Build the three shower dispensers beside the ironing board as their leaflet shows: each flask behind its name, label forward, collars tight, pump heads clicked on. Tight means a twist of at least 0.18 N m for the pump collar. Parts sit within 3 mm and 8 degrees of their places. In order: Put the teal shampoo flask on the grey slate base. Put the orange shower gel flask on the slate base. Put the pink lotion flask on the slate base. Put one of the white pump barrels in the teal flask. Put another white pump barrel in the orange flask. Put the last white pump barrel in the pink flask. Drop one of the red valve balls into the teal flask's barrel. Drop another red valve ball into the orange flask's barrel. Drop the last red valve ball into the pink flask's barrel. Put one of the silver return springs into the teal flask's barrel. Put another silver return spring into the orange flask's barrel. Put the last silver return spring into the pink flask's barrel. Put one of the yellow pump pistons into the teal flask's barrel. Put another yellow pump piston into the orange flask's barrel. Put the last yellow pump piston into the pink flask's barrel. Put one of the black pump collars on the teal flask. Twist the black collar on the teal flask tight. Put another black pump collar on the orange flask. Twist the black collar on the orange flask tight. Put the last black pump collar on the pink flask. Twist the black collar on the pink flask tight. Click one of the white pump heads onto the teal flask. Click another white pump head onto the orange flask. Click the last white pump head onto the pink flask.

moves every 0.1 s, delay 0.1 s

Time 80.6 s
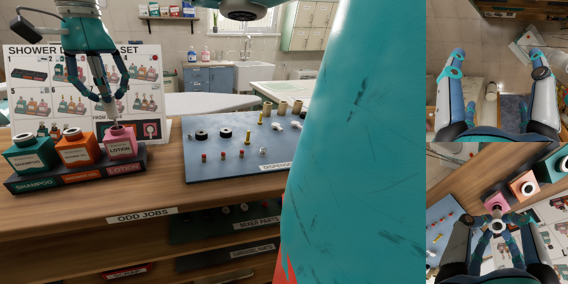C531 R447528335500600500454500589025t500480622i520500623m500519623r482500623e517480353 L387489213501600500553500585126t500573623i573500623m500427623r427500623e396459146 E442531

R500514500
R501515499
R501517499
R501518500
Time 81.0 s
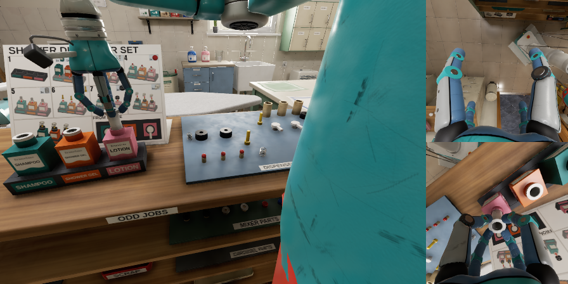C531 R446535335500600500454500589025t500480622i520500623m500519623r482500623e517484353 L387489213501600500553500585126t500573623i573500623m500427623r427500623e396459146 E442531

R501516500
R501513499
R500507499
hold
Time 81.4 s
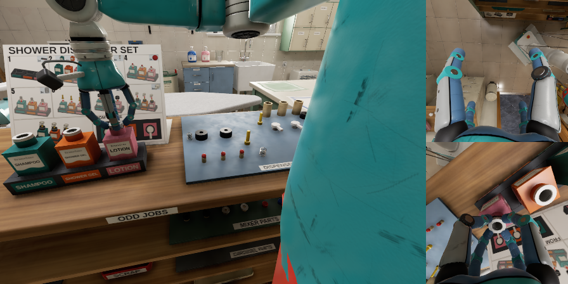C531 R446541335500600500454500589025t500480622i520500623m500519623r482500623e517487352 L387489213501600500553500585126t500573623i573500623m500427623r427500623e396459146 E442531

hold
R501498500t500506497i490499495m500491496r511499495
Rt500502499i496500499m500497499r504500499
R501497500t500499500i501500500m500501500r499500500
